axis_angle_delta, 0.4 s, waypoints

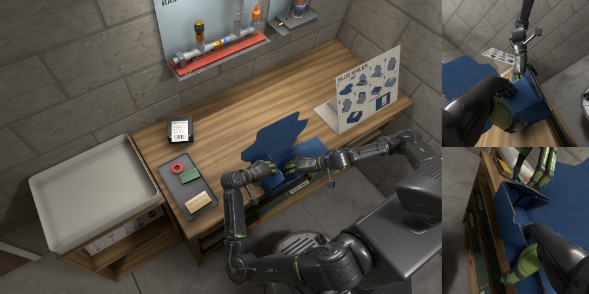R 387 -50 791, 7 4 -100, 70 71 8, 96, tips 15 -7 124, 21 105 124, 4 107 125, -12 107 122, -28 105 102. L 427 119 885, 0 -34 -94, -1 94 -34, 61, tips 15 -8 124, 21 -84 125, 4 -85 125, -13 -85 122, -27 -88 109. Base. Camera 98 550 1990, 43 -28 -86, -53 -85 0

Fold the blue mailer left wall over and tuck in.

right position: -0.4 -0.4 -1.5; rotation: -0.59 0.81 0.01 4.3; gripper: 8.3; thumb: 0.0 0.0 0.0; index: 0.0 0.0 0.0; middle: 0.2 -0.9 0.4; ring: 0.0 -0.1 0.0; little: 0.0 0.0 0.0
left position: 0.2 -2.1 -2.7; rotation: 0.99 0.03 -0.16 13.6; gripper: 3.4; thumb: 0.2 -2.4 -0.2; index: 0.0 1.3 0.0; middle: 0.0 0.7 -0.1; ring: 0.0 0.4 0.0; little: 0.0 0.5 0.0
base: 0.0 0.0 0.0
